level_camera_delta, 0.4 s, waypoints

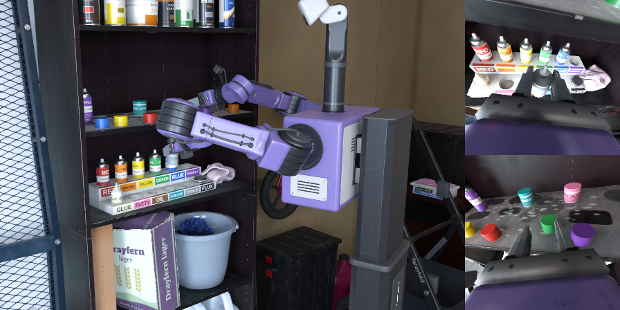R -136 221 1789, -77 30 56, 58 0 81, 48. L -203 370 1719, -51 41 76, 83 0 56, 36. Base. Camera 1422, 0 22 98, 100 0 0

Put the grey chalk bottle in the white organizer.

R464465627503523503500 L526579618500508500464
